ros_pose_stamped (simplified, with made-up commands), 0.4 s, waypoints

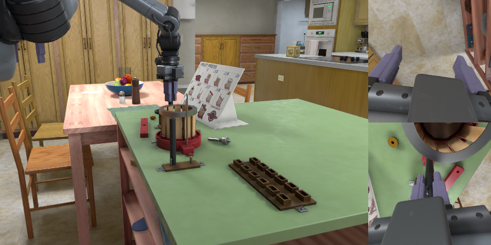R 536 -411 150, -1 0 -100, -83 56 1, 16. L 387 63 298, 0 0 -100, 0 -100 0, 94. Base. Camera -613 -698 380, 94 19 -27, 20 -98 0
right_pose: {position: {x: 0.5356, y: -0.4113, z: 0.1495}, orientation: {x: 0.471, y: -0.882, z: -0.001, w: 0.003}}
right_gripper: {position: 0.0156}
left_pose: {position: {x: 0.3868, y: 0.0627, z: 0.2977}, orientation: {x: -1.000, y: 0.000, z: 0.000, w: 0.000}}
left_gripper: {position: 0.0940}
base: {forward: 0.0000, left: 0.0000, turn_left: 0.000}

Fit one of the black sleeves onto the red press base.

right_gripper: {position: 0.0318}
left_pose: {position: {x: 0.3868, y: 0.0625, z: 0.2980}, orientation: {x: -1.000, y: 0.000, z: 0.000, w: 0.000}}
base: {forward: 0.0001, left: 0.0001, turn_left: 0.000}
